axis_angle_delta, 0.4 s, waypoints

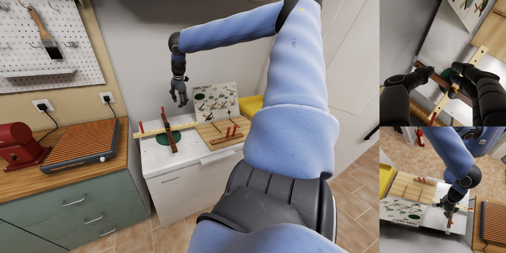R 700 -620 225, 25 -16 -96, -97 3 -26, 36, tips 0 -30 177, 15 28 178, -15 28 178. Base. Head -49 35. Camera 112 -74 588, 54 -61 -58, -75 -66 0

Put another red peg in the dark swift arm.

position: -14.2 -4.6 0.5; rotation: -0.16 -0.12 -0.98 9.6; gripper: 3.4; thumb: 0.0 0.1 0.0; index: 0.0 0.0 0.0; middle: 0.0 0.0 0.0
base: 0.0 0.0 0.0
